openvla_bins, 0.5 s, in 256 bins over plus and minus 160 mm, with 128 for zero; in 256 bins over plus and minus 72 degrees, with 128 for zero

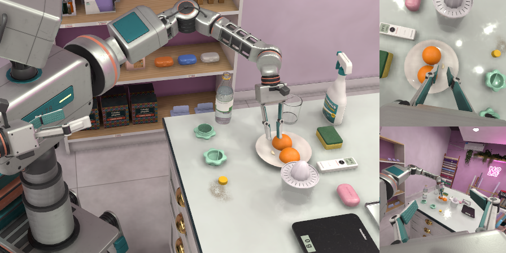R -277 -23 1238, 79 -32 53, 59 13 -80, 144. L 294 26 1776, 10 96 26, -98 14 -15, 27. Camera 1216, 2 -78 -63

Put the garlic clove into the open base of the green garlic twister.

128 128 128 128 128 128 255 128 133 131 128 128 128 48
